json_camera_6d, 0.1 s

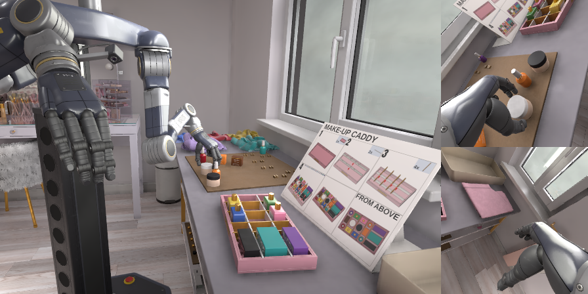R -199 25 429, -2 97 24, 68 19 -70, 96, tips 15 -12 123, 21 106 124, 4 106 125, -13 107 122, -28 104 102. L -58 74 1187, -3 97 24, -90 -12 41, 58, tips 15 -11 124, 24 -83 125, 6 -84 125, -10 -40 66, -22 -39 60. Base. Camera 1143, 2 -97 -24
{"right": {"position": [-0.199, 0.025, 0.429], "rotation": [0.729, -0.149, 0.668, 0.684, 0.190, -0.705], "gripper": 0.096, "thumb": [0.015, -0.012, 0.123], "index": [0.021, 0.106, 0.124], "middle": [0.004, 0.106, 0.125], "ring": [-0.013, 0.107, 0.122], "little": [-0.028, 0.104, 0.102]}, "left": {"position": [-0.058, 0.074, 1.187], "rotation": [-0.428, 0.203, -0.881, -0.903, -0.123, 0.411], "gripper": 0.058, "thumb": [0.015, -0.011, 0.124], "index": [0.024, -0.083, 0.125], "middle": [0.006, -0.084, 0.125], "ring": [-0.010, -0.040, 0.066], "little": [-0.022, -0.039, 0.060]}, "base": [0.000, 0.000, 0.000]}

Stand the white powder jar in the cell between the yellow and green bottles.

{"right": {"position": [-0.199, 0.025, 0.429], "rotation": [0.729, -0.147, 0.668, 0.684, 0.189, -0.705], "gripper": 0.096, "thumb": [0.015, -0.012, 0.123], "index": [0.021, 0.106, 0.124], "middle": [0.004, 0.106, 0.125], "ring": [-0.013, 0.107, 0.122], "little": [-0.028, 0.104, 0.102]}, "left": {"position": [-0.058, 0.073, 1.187], "rotation": [-0.428, 0.204, -0.881, -0.904, -0.123, 0.410], "gripper": 0.051, "thumb": [0.015, -0.015, 0.124], "index": [0.024, -0.080, 0.125], "middle": [0.006, -0.080, 0.125], "ring": [-0.010, -0.041, 0.066], "little": [-0.021, -0.039, 0.059]}, "base": [0.000, 0.000, 0.000]}
